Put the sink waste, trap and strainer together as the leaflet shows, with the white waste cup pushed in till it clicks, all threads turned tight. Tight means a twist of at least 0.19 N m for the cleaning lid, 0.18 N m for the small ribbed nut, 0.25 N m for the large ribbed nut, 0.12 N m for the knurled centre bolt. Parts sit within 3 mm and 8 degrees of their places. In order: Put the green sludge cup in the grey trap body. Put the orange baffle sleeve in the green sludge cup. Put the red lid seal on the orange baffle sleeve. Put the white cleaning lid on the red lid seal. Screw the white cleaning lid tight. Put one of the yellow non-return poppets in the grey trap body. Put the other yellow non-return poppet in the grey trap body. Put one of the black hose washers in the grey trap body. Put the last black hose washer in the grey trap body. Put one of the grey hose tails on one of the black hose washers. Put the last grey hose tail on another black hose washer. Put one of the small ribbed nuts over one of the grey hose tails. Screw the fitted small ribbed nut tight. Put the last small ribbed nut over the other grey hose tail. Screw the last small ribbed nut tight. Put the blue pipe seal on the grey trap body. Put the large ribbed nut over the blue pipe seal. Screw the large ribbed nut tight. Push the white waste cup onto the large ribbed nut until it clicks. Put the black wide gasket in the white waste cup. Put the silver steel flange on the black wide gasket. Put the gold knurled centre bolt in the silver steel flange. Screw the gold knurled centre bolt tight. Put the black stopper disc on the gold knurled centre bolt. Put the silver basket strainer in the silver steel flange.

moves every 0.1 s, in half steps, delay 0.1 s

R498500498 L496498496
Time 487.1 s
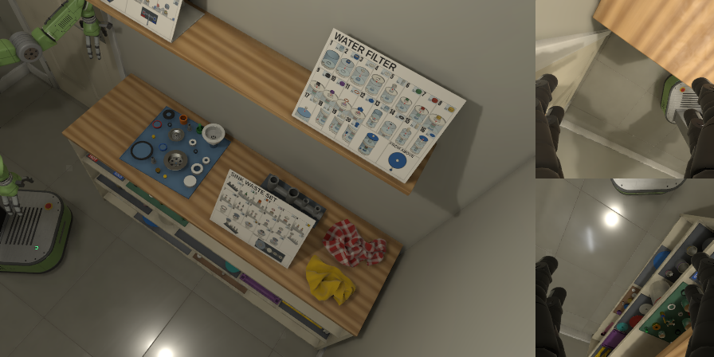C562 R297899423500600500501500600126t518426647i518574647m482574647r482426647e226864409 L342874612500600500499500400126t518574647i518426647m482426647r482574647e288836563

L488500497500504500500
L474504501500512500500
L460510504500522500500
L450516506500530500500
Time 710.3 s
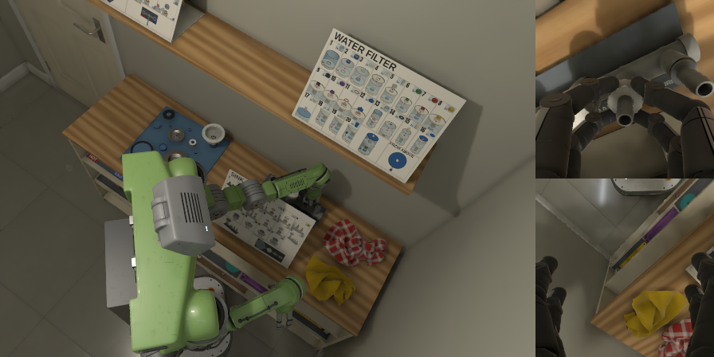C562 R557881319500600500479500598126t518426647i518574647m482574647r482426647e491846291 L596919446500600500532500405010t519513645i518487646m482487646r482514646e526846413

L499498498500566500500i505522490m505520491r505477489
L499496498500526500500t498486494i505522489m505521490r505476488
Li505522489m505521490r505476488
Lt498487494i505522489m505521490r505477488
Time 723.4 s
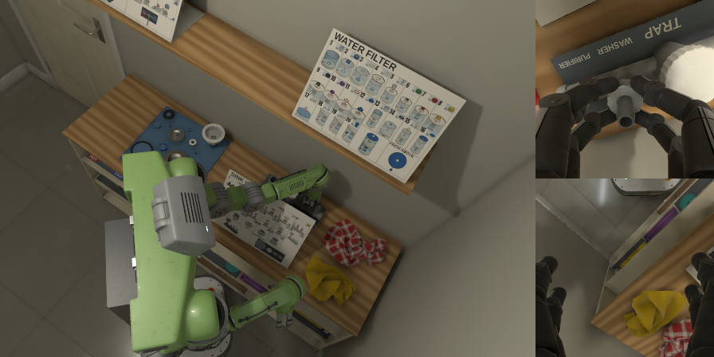C562 R557881319500600500479500598126t518426647i518574647m482574647r482426647e490846291 L596920445500600500458500591010t520512644i518487645m482486645r482514645e526852413

L498496499500608500500
L498496499500608500500
L498496499500608500500
L498496499500608500500
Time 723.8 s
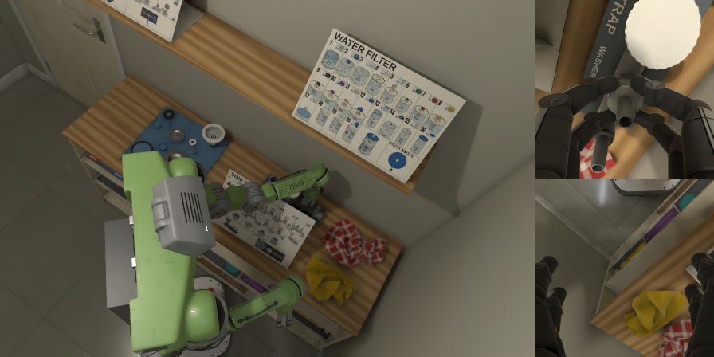C562 R557881319500600500479500598126t518426647i518574647m482574647r482426647e490846291 L596920445500600500536500593010t520512644i518487645m482486645r482514645e526851413

L498496499500608500500
L498496499500608500500
L498496499500608500500
L498496499500608500500
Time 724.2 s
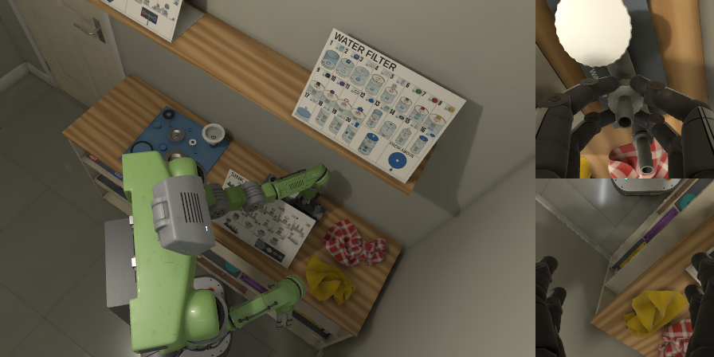C562 R557881319500600500479500598126t518426647i518574647m482574647r482426647e491846291 L596920445500600500592500540009t520512644i518487645m482486645r482514645e526850413

L498496499501608498500
L498496499501608498500
L498496499500608500500
L500496500500608500500
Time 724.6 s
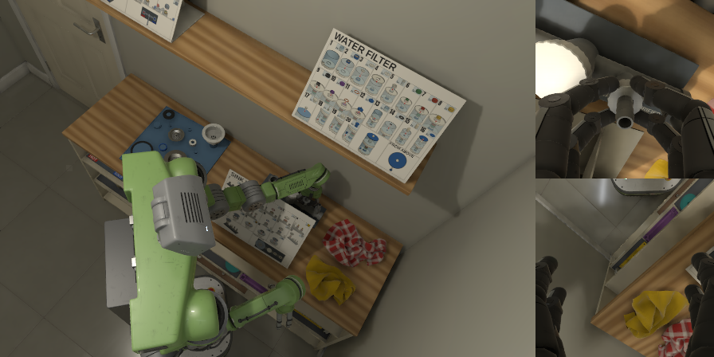C562 R557881319500600500479500598126t518426647i518574647m482574647r482426647e491846291 L596920445500600500593500462009t520512644i518487645m482486645r482514645e526848413

L501496498500608500500
L499496498500608500500
L499496498500608500500
L499496498500608500500
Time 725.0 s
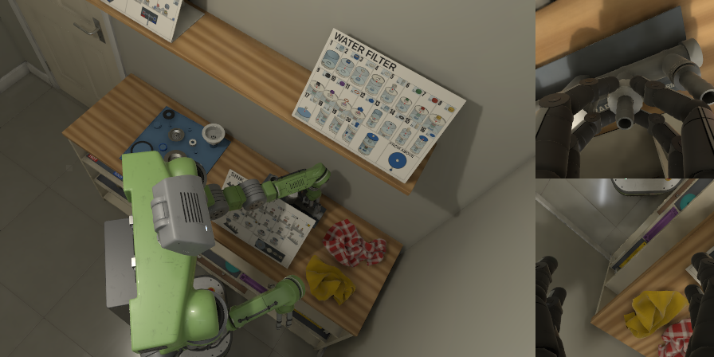C562 R557881319500600500479500598126t518426647i518574647m482574647r482426647e491846291 L596920446500600500547500412009t520512644i518487645m482486645r482514645e526847413

L499496498500602500500
L499496498500564500500
L499496498501524498500
Lt498490496i500517493m500518492r500483493
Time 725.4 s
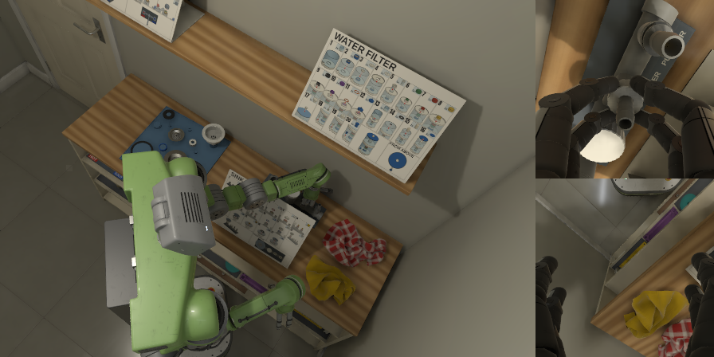C562 R557881319500600500479500598126t518426647i518574647m482574647r482426647e491846291 L596920446499600500482500402009t520512644i518487645m482486645r482514645e526845413

Lt498492497i500515494m500516493r500485494
Lt499493497i500513494m500514494r500487494
L499496498500498500500t499497498i500508496m500509496r500492496
L499496498500496500500t499504501i500498500m500499500r500501500
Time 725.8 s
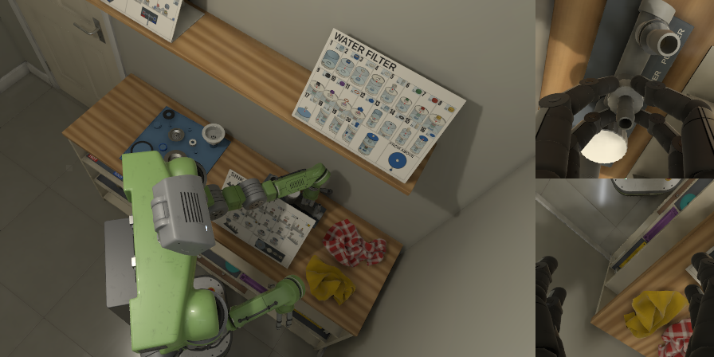C562 R557881319500600500479500598126t518426647i518574647m482574647r482426647e491846291 L596920446500600500480500402011t520513645i518487645m482486645r482515645e526846413

L499496498500486500500t499509501i500491501m500492501r500507501
L499496498500474500500t499509502i500490502m500491502r500508502
L499496498500452500500t499509501i500491502m500492501r500508502
L497498497500430500500t499503501i500496501r500505501
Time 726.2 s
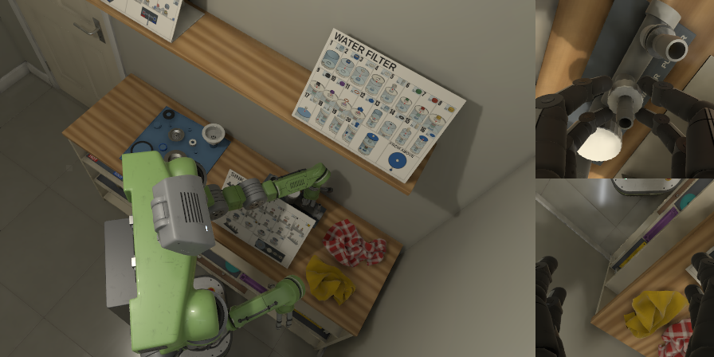C562 R557881319500600500479500598126t518426647i518574647m482574647r482426647e491846291 L596919445500600500494500400027t519522646i518479646m482479647r482521646e526846413

L496500499500410500500i500499500m500499500r500501500
L496500499500396500500t500499500
L496498499500390500500i500501500
L496500499500390500500
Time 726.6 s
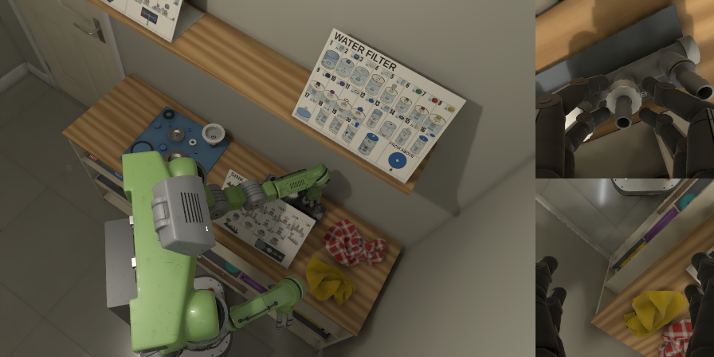C562 R557881319500600500480500598126t518426647i518574647m482574647r482426647e491846291 L596919445500600500567500426031t518523647i518477647m482477647r482524647e526848413

L498498499500390500500
L498498499500390500500
L499498498501390498500
L497498497500390500500i500499500
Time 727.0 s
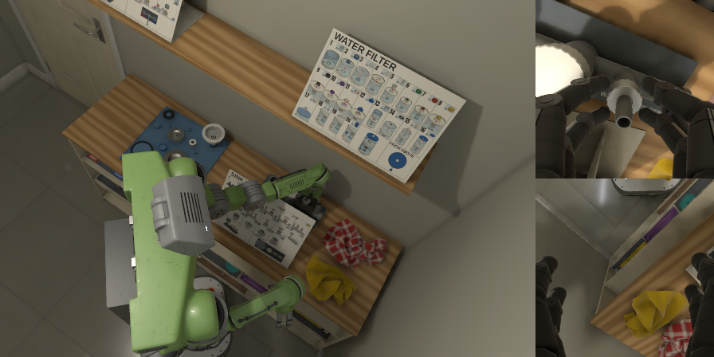C562 R557881319500600500479500598126t518426647i518574647m482574647r482426647e491846291 L596919446500600500600500497029t519523647i518478647m482477647r482523647e526849413

L497498497500390500500
L498498499502390501500
L498498499500392500500
L498496499500392500500
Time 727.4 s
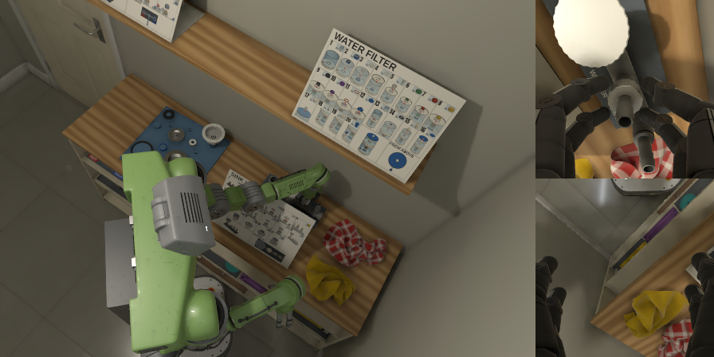C562 R557881319500600500479500598126t518426647i518574647m482574647r482426647e491846291 L596919445500600500571500570030t519523647i518477647m482477647r482523647e526851413

L498498499500390500500
L499498498500390500500
L499498498500390500500
L497498497500390500500
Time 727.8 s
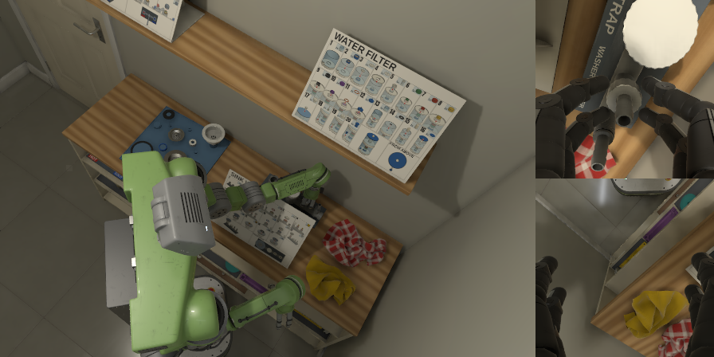C562 R557881319500600500479500598126t518426647i518574647m482574647r482426647e491846291 L596919445500600500498500600030t519523647i518477647m482477647r482523647e526852413

L498498499500390500500
L498498499500390500500
L498496499500390500500
L498498499500390500500
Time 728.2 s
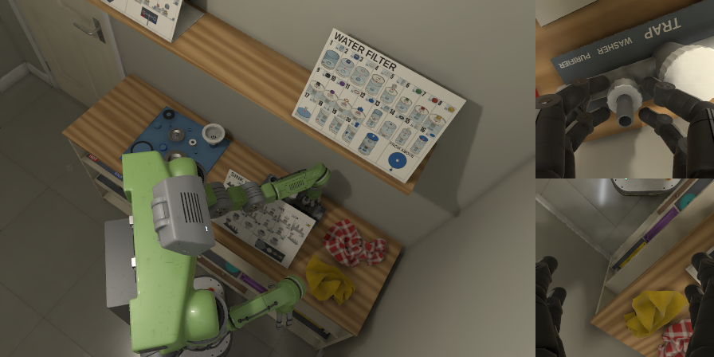C562 R557881319500600500479500598126t518426647i518574647m482574647r482426647e491846291 L596919445500600500426500567030t519523647i518477647m482477647r482523647e526852413

L498498499500390500500
L497498497500390500500
L499496498502390499500
L498498499502392501500
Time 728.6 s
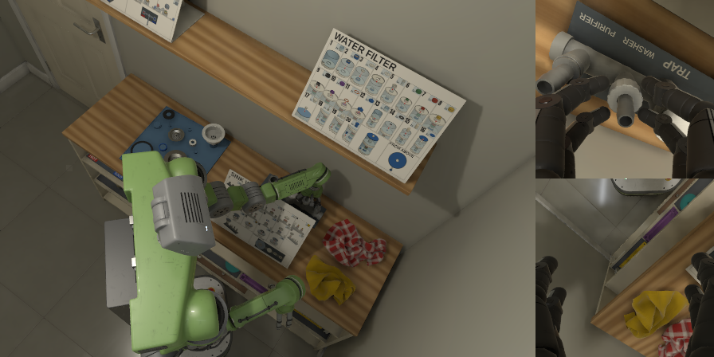C562 R557881319500600500479500598126t518426647i518574647m482574647r482426647e491846291 L596919445500600500400500492030t519523647i518477647m482477647r482522647e526853413

L496500499500392500500
L498498499501398498500
L496498499501434498500
hold
